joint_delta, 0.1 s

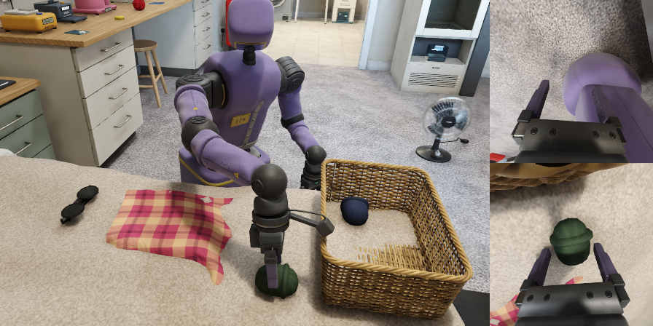R joints 110 31 -86 42 82 -77 -35, 597 -258 613, 24 -5 -97, 69 -69 20, 68. L joints -4 28 -11 122 19 -89 23, 251 194 383, 0 0 -100, 0 -100 0, 68. Torso joints 19. Camera 978 -605 1148, -70 50 -51, 57 82 2

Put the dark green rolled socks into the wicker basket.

R490482502463500510482500 L502500500498501499500500
